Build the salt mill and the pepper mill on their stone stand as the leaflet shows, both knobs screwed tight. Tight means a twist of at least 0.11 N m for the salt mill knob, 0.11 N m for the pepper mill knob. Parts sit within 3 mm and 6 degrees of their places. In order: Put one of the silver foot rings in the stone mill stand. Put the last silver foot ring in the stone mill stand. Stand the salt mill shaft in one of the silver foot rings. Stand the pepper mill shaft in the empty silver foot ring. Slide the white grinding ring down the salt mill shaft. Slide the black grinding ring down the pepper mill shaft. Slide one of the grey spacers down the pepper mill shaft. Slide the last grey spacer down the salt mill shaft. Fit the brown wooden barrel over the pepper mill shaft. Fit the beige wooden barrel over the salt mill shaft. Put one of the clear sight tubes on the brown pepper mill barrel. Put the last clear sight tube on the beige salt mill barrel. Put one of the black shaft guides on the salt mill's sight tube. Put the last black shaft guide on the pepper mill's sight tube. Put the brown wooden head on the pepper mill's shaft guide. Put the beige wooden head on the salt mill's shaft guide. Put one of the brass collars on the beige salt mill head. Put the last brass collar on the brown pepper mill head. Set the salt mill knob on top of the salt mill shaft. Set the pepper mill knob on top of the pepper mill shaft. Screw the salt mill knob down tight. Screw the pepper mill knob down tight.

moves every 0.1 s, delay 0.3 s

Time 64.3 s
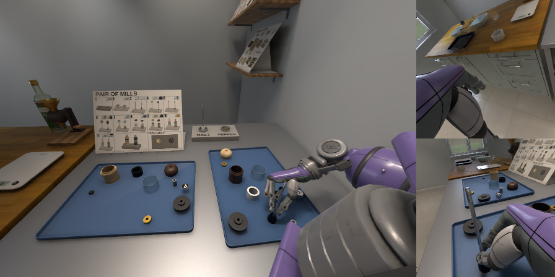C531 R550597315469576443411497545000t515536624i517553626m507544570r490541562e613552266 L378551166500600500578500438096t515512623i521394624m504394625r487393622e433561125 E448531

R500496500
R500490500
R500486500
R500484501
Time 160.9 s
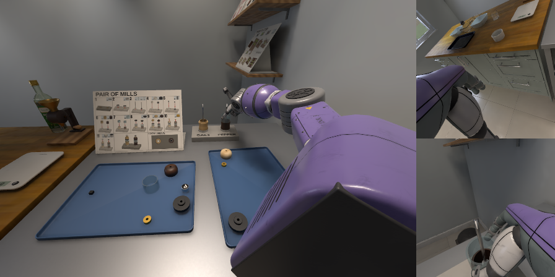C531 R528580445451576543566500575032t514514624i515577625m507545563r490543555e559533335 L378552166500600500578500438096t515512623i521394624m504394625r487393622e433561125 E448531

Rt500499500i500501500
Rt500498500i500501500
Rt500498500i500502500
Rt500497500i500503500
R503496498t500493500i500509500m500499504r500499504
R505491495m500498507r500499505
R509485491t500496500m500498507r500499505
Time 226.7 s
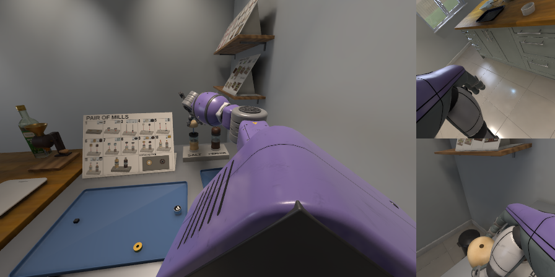C523 R482565448456576547575503566032t514514624i514576625m506546563r490543556e530534348 L409555123500600500596500471096t515512623i521394624m504394625r487393622e475564106 E427524

R500512499
R500507499
R500503500
hold
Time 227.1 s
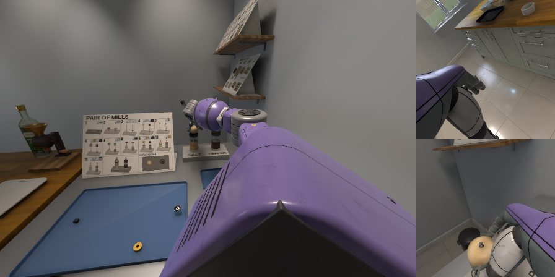C523 R482573448455576547575503566032t514514624i515576625m506546563r490543556e530536348 L409555123500600500596500471096t515512623i521394624m504394625r487393622e475564106 E427524

R500500500
hold
hold
Rt501513499i501489499
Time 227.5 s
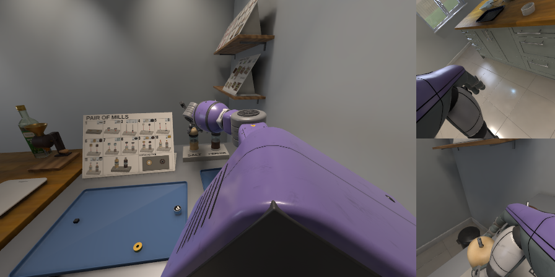C523 R482575448455576547575503566032t514514624i515576625m506546563r490543556e530536348 L409555123500600500596500471096t515512623i521394624m504394625r487393622e475564106 E427524

Rt501505501i500499501m500499502
Rt501491502i500514502m500499505r500499503
Rt501482501i500522500m500499508r500499505
Rt501478499i500524497r500499505
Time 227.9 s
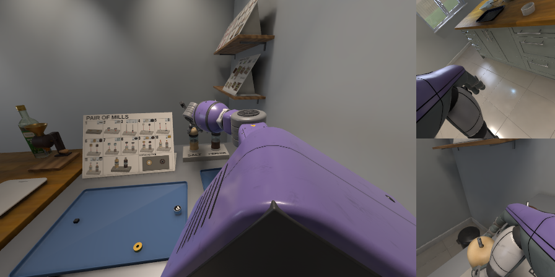C523 R482575448455576547575503566032t514514624i515577626m506546563r490543556e530536348 L409555123500600500596500471096t515512623i521394624m504394625r487393622e475564106 E427524

Rt500483497i500516496m500500506r500499506
Rt500490497m500499504r500499505
Rr500499504
Rr500499502
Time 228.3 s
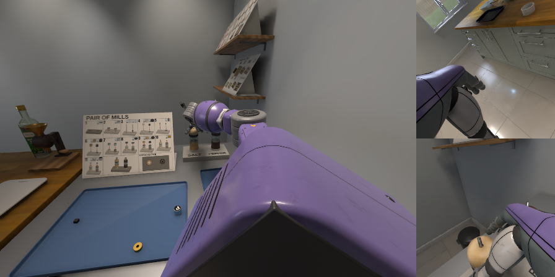C523 R482575448455576547575503566062t515495625i515600626m506544570r490542561e530536348 L409555123500600500596500471096t515512623i521394624m504394625r487393622e475564106 E427524

Rm500500501
Rt500504501i500499500
R502497498t500512501i500494500
R504493496t500515501i500490500
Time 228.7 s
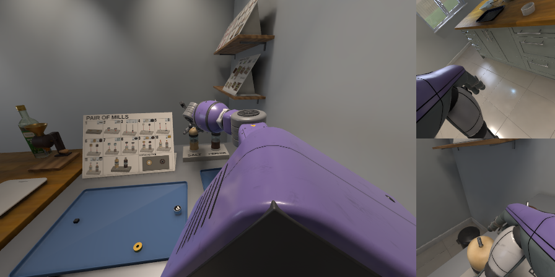C523 R482575448455576547575503566069t515488623i515601625m506543574r490540566e530536348 L409555123500600500596500471096t515512623i521394624m504394625r487393622e475564106 E427524

R507488492t500507501
R510482488t500505500i500498500
R510483481500499500500t500504500i500499500
R506487473500498500500t500510500i500494501m500500498r500500499
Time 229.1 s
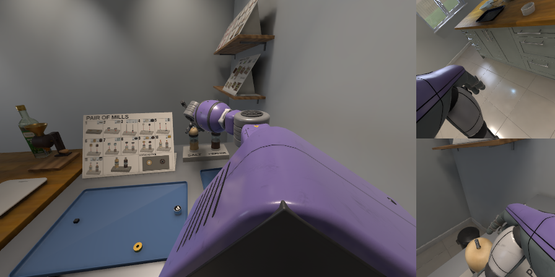C523 R484573446455576547575503566052t515501624i515592626m506543574r490540566e532536347 L409555123500600500596500471096t515512623i521394624m504394625r487393622e475564106 E427524

R500494463499494500500t500501500i500498499m500501500r500500501e529517492
R494501456499489499500t500504499i500497500m500500499r500500499
R492506455499486499500t500496499i500503499m500500501r500500501
R490508459499483499500i500501499
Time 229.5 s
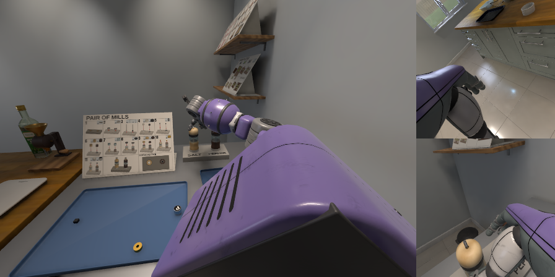C523 R486566434453576545572503569043t515508624i515587626m506544573r490540566e545543344 L409555123500600500596500471096t515512623i521394624m504394625r487393622e475564106 E427524

R490510463498481498500
R491509467498481498500
R492508471498481498500e517508489
R492508472499481498500
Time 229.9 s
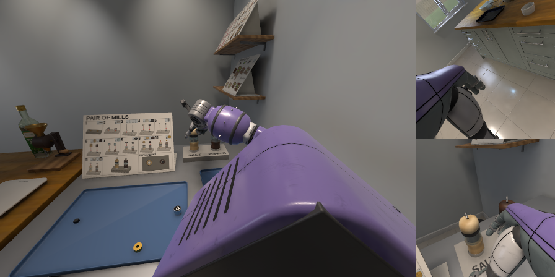C523 R483569416446578532554502584047t515504623i515589625m506544574r490540566e556552339 L409555123500600500596500471096t515512623i521394624m504394625r487393622e475564106 E427524

R492507473499481498500
R492507473499481498500
R492507472499481498500
R492507472500481498500
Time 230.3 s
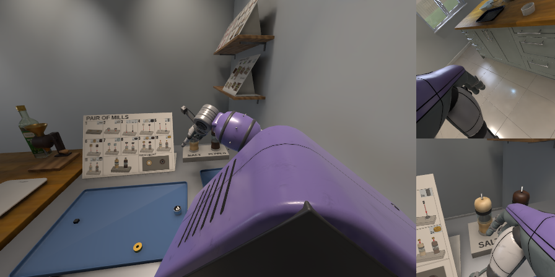C523 R479573403442580516529502596047t515504623i515589624m506544574r490540567e562556335 L409555123500600500596500471096t515512623i521394624m504394625r487393622e475564106 E427524

R492507473500481499500
R492507474499482499500e509502493
R492507472500482498500e508500494
R492507473500482498500e506501495
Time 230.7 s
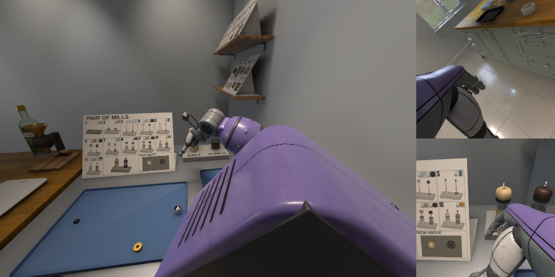C523 R476576391442582500502502600048t515504623i515589624m506544574r490540567e566559331 L409555123500600500596500471096t515512623i521394624m504394625r487393622e475564106 E427524

R491507472500481498500e505501496
R491507472500481498500
R492506473501482499500
R492506473501482499500
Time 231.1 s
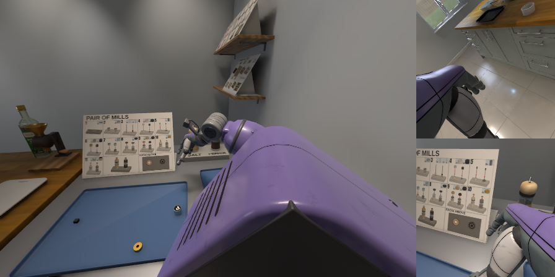C523 R473578380446583486478502598048t515504623i515589624m506544574r490540567e569559329 L409555123500600500596500471096t515512623i521394624m504394625r487393622e475564106 E427524

R491507472501482498500
R491507473501482498500
R491507472501481499500
R491507472501481499500
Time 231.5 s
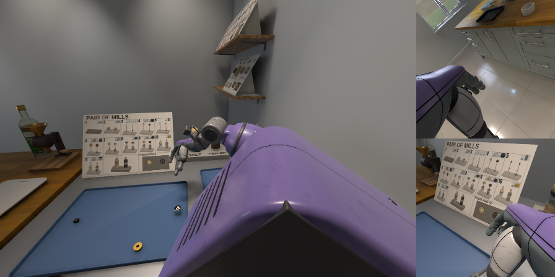C523 R469581365455585473450501587048t515504623i515589624m506544574r490540567e570559328 L409554123500600500596500471096t515512623i521394624m504394625r487393622e475564106 E427524

R491506472501482499500e497495504
R491506472501482499500
R491507471501482499500
R490508469501482499500
